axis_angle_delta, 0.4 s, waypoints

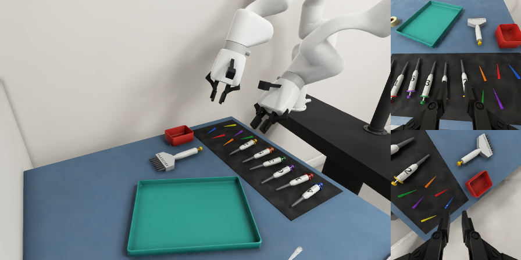R 597 -127 142, 37 12 -92, 87 -40 29, 22. L 514 22 94, 70 19 -69, 20 -98 -7, 32. Camera 970 611 464, -32 -81 -49, -93 36 1

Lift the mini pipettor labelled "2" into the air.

right position: 0.0 0.0 0.0
left position: 0.6 -2.4 -2.9; rotation: -0.21 -0.76 0.61 10.3
